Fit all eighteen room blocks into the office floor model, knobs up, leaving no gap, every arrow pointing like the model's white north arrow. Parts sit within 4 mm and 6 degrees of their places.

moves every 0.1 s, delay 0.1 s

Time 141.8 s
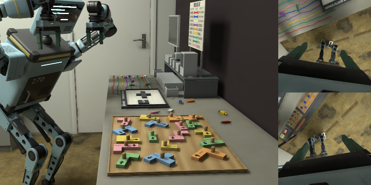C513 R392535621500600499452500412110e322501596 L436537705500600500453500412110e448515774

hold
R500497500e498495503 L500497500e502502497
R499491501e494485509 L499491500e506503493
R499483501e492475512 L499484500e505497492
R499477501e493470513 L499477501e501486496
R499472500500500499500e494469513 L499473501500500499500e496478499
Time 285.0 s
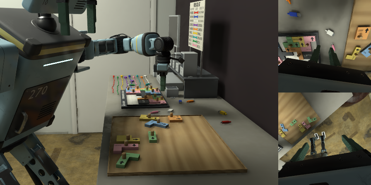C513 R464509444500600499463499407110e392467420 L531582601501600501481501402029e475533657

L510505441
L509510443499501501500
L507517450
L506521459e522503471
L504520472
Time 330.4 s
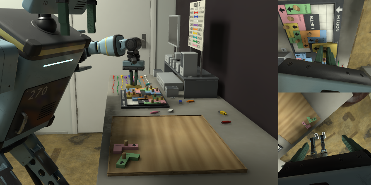C513 R464509444500600499463499407110e392467420 L494586646500600500402500518011e422541670

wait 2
B501498500
B504493500
B507485499
B510478498
B513472498
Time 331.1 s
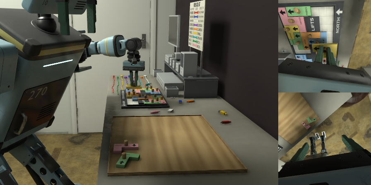C513 R465508441500600499463499407110e392467417 L495586643500600500402500518011e422541666

B515469498
B516468498
B515469498
B513471499
B511476499
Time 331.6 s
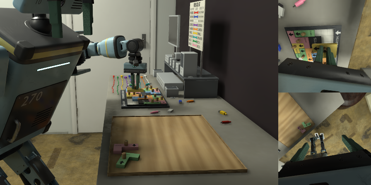C513 R465509422500600499462499407110e392467399 L497586624500600500402500519011e424541648

L500500501 B508483499
B505491499
hold
hold
hold
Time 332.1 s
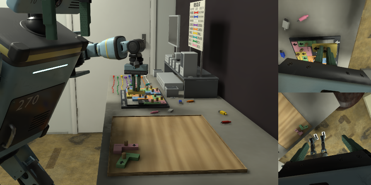C513 R466509412500600500462500408110e392467390 L498586614500600500402500519011e426541639

hold
hold
hold
hold
L500506501
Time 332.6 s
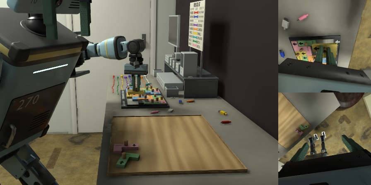C513 R466509413500600499462499408110e392467390 L498586615500600500402500519011e425541639

L500513502500500499500
L499515503
L499513502
L500508501
hold
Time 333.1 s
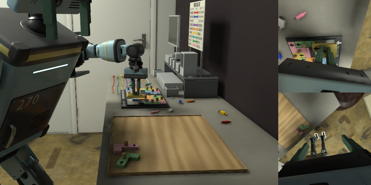C513 R466509413500600499462499408110e392467390 L498592616501600500402501519011e424540639

hold
hold
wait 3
L500504500499499500500
L499509501
L499511501e499503501
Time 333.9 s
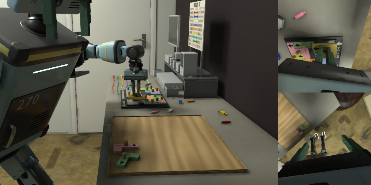C513 R466509413500600499462499408110e392467390 L498594616501600499402501518011e424540639

L500511501e500503501
L501507500500499500500e500502499
L500504500
hold
hold
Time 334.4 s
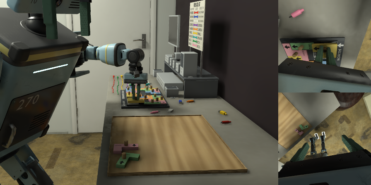C513 R466509413500600499462499408110e392467390 L498598616501600499401501517011e424541639

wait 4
L500499500499501502500
L500499500498502503500
L500501500
L500505501
L500506500
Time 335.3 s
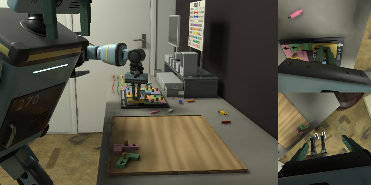C513 R466509413500600499462499408110e392467390 L497598616498600497402499519011e425541639

L500506500
L500505500
L500504500
L500502500
L500501500
